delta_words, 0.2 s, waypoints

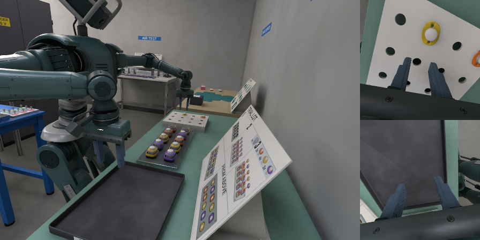R -170 283 467, 3 99 11, -97 0 24, 50. L 47 319 1227, -1 100 0, 100 1 -5, 32. Base. Camera 414, 2 31 95, 100 -7 0

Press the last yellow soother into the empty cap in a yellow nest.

R right 0 L right 11 down 8 away 39 ccw 2 B500500500
